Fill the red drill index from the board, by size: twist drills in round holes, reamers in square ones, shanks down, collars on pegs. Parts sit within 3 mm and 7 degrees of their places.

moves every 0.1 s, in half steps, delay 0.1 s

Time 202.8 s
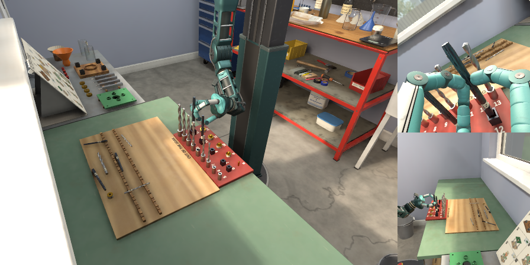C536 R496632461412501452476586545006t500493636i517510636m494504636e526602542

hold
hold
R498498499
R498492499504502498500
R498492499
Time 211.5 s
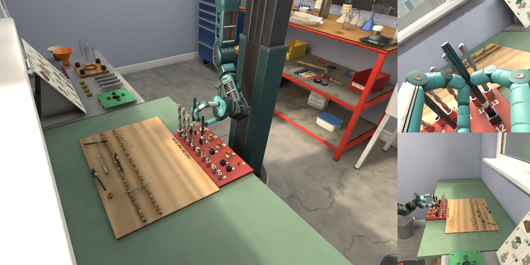C536 R496633461406499465482586547006t500494635i517510636m494503636e529603533

R497496503501484496500
hold
R500498500
hold
hold
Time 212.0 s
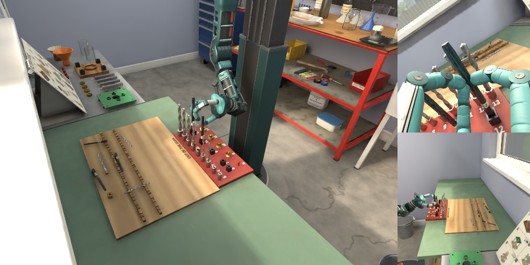C536 R496632461410502456480586546006t500494635i517510636m494503636e526602540

R502500501500496500500
R502498501502492501500
R503498503
R502500501499496502500
hold
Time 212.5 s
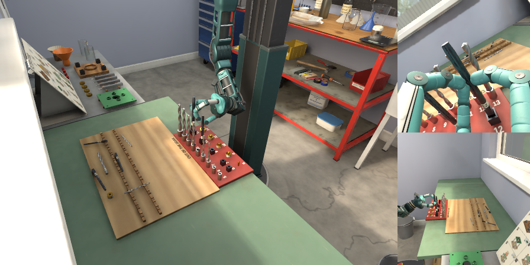C536 R496632461412502453478586546006t500494635i517510636m494503636e526602542

R500502500
R500504500
R500506500
R500506500
R500506500
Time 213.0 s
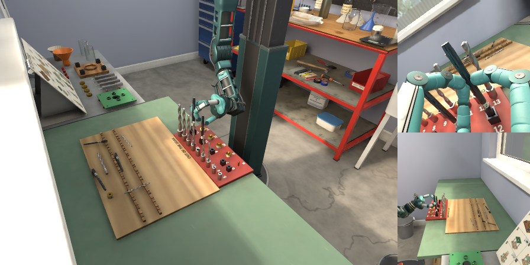C536 R496633461412501452477586545006t500494635i517510636m494503636e526602542

hold
hold
hold
R500506500
R500510500
R501514498
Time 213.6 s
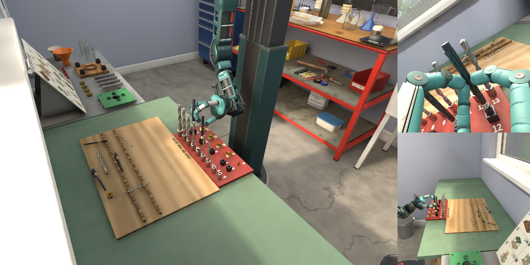C536 R496634461412502452477586545006t500494635i517510636m494503636e526602541

R500516500
R500512500
R500508500
hold
hold
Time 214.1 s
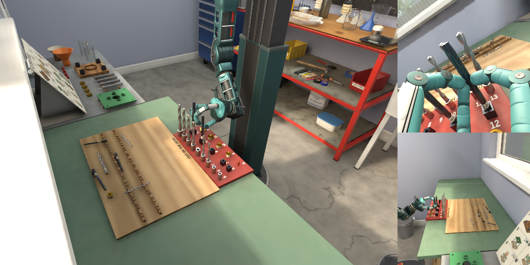C536 R496637461412501452477586545006t500494635i517510636m494503636e527602538

hold
Rt500509492i482490487m514492486
Rt500500497i489494493m504498493
Rt500489502i498499499m492504499
Rt500485503i501501501m488507501
Rt500485503i502501501m488507501
Rt500493500m491505501
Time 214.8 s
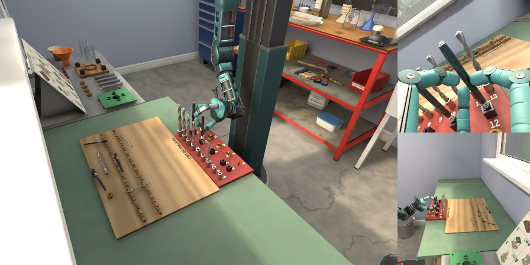C536 R496638461412502452477586545019t500482637i517510636m486508636e527602538

Rt500499499m497502500
hold
Rm501499500
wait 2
R518494509
R538488520
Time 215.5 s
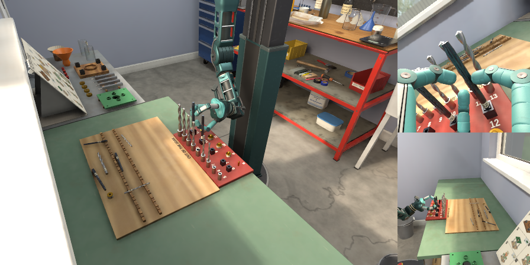C536 R497637461412501452477586545026t500479637i519511637m482511636e527602538

R558482534
R561474539500504500500
R532452524500508497500
R494434501501510496500
R474446481501502498500
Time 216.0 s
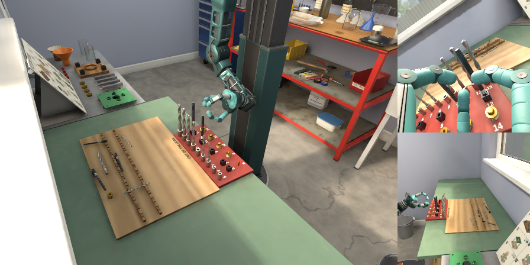C536 R508629468411503455480587546026t500479637i519511637m482511636e522602540

R472472475499492502500
R481508485499490504500
R491532498
R497526500
R500510500
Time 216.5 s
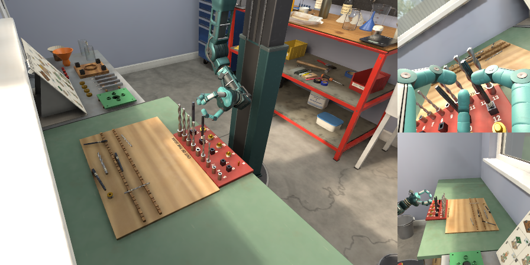C536 R503628465412502452477586545026t500479637i519511637m482511636e521601545

hold
hold
Rt500497500i502501500m498501500
Rt500492500i507504500m493504500
Rt500488502i511507503m488507503
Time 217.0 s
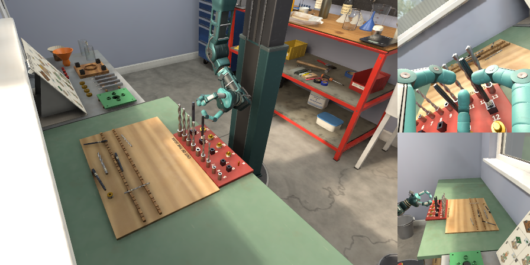C536 R503628465412502452477586545028t500477637i519511637m481511636e522601544

Rt500487508i514508511m486508511
Rt500483515i512507513m484509515
Rt500481513i516509512m485509512
Rt500481507i516509506m484509506
Rt500483502i517510503m484509502
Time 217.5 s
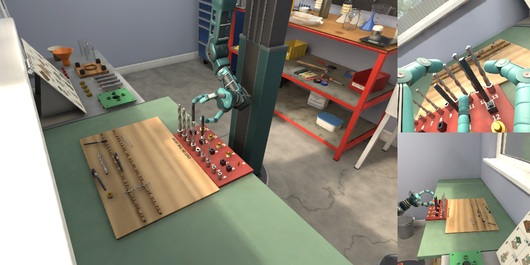C536 R503628465412502452477586545077t500453652i540523651m459524651e522601544

Rt500483500i517510501m484509501
Rt500481500i517510500m484509500
Rt500482500i516509500m484509500
Rt500483500i515509500m485509500
hold
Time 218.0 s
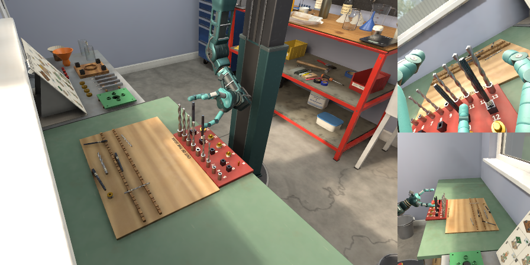C536 R503628465412502452477586545135t500424653i566538653m435538653e522601544

Rt500494500
Ri501501500m499501500
hold
R499482502488502496500
R497454503472506487500
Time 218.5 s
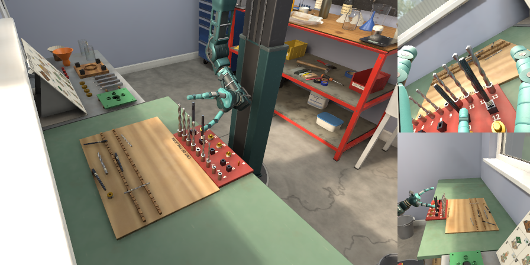C536 R503628465412502452478587545148t500416653i573542653m427542653e522601544

R487428507451512471500
R470414515434518457500
R446420523422522447500
R419440527416526442500
R394462530413530443500
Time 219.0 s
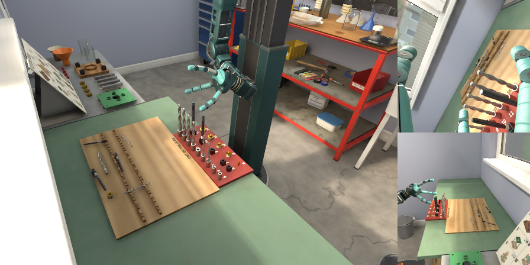C536 R494609469408511462515599493148t500416653i573542653m426543652e522601546

R379482536410530446500
R375496540407530453500
R378504546403532461500
R385514541400534468500
R392524531399538475500
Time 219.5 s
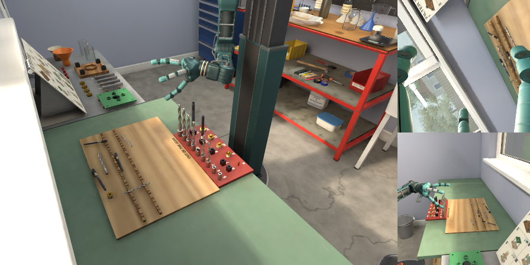C536 R463607479408525470538544419148t500416653i573542653m427542653e530601548

R399536517400542481500
R403548502403548483500
R409564483406556483500
R415578465411562480500
R427580454419568476500
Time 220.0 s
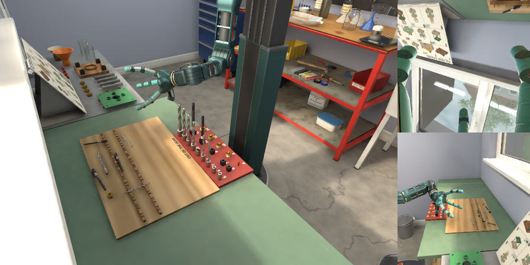C536 R437619480403521492498456410148t500416653i573542653m427542653e528603529

R442574451427576472500
R460562457431582470500
R478548470435582469500
R492532475437582467500
R500520477435582466500
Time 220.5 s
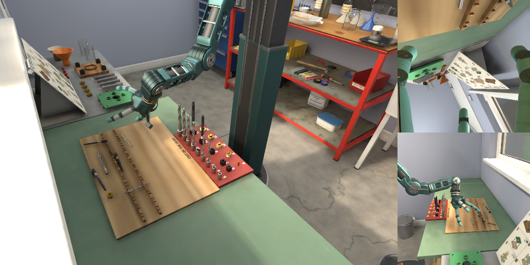C536 R426637471422552535439424477148t500416653i573542653m427542653e504592500

R503508474432582466500
R504498467431580465500
R503488461434574464500
R501482460438564465500
R502490466450550470500
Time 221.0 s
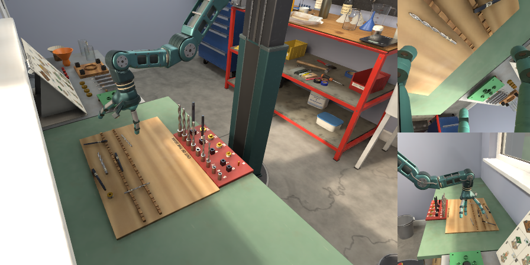C536 R428638462473591531435459564148t500416653i573542653m427542653e486581496

R502508476465536477500
R501514486480520486500
hold
hold
R500502500
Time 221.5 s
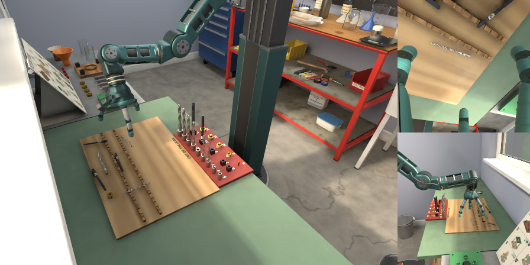C536 R429639457492599513449484584148t500416653i573542653m427542653e480579500

hold
hold
R499516502
R499542502
R500556503
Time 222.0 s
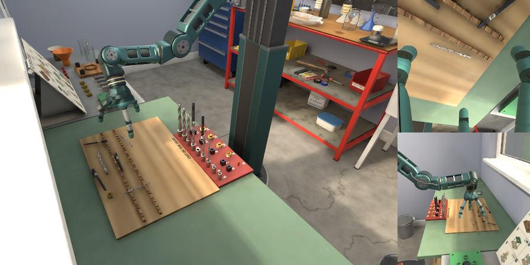C536 R429641457491599513448484584148t500416653i573542653m427542653e480579500

R499550502
R499538502500500500500
R500530500
R500522500
R500514500
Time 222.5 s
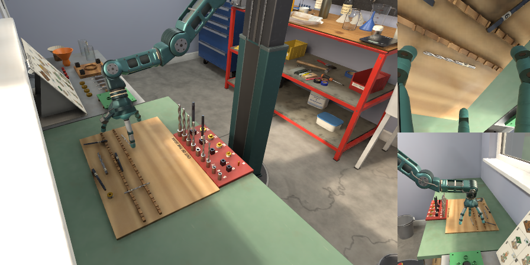C536 R429653457492599514448484584148t500416653i573542653m427542653e478577499

R500508500
hold
hold
hold
R499500504
R495500509
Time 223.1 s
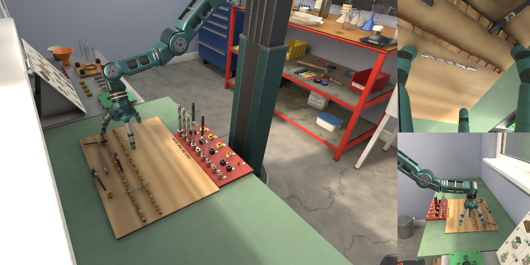C536 R429654457492599513448484584148t500416653i573542653m427542653e478577499

R489500517
R484500526
R481500533
R477500538
R475500541
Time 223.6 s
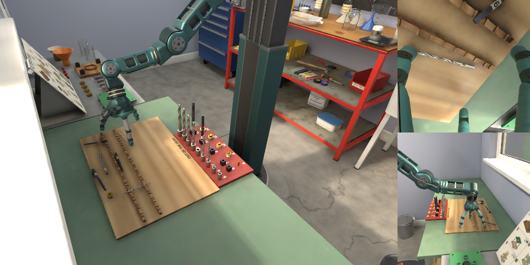C536 R425654464492599513448484584148t500416653i573542653m427542653e476577502

R473500543
R475500541
R476500540
R480500535
R482500529t500500499
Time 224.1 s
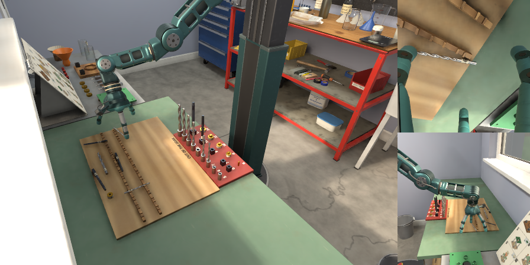C536 R418654474492599513448484584148t500416653i573542653m427542653e472575507

R488500521
R493498512
R497494503
R501488496
R505474491
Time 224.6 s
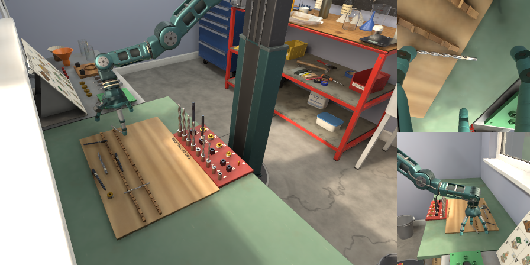C536 R416653478492599513448484584148t500416652i573542653m427542653e470574509

R508460491
R505450494
R501448498
R500466500
hold
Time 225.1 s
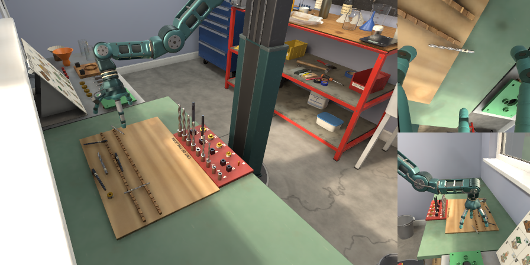C536 R417642477491599513448484584148t500415652i573542653m427542653e473577509

hold
R500500500
hold
Rt500502500i501501498m500500499
Rt500512504i493496502m508495503
Rt500522506i485491505m515491505
Rt500522506i485491505m515491505
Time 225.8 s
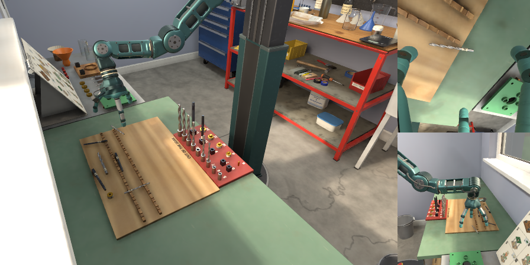C536 R417642477492599513448484584148t500419653i572542653m428541653e473577509

Rt500522504i485491504m515491504
Rt500523502i485491502m515491502
Rt500523501i484491502m516491502
Rt500523499i485491501m516491501
Rt500519497i485491499m515491499
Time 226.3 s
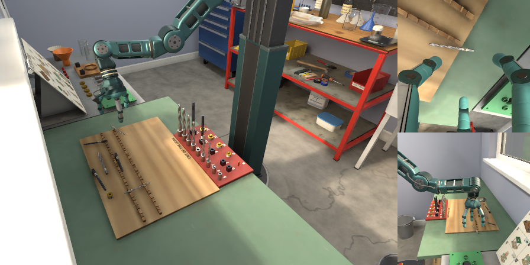C536 R417642477492599513448484584088t500455660i549528659m452528659e473577509

Rt500514497i485491499m515491499
Rt500511496i485491498m515491498
Rt500509495i485491497m515491497
Ri486492496m512493496
R499500502500504500500t500491497i503502495m496502495
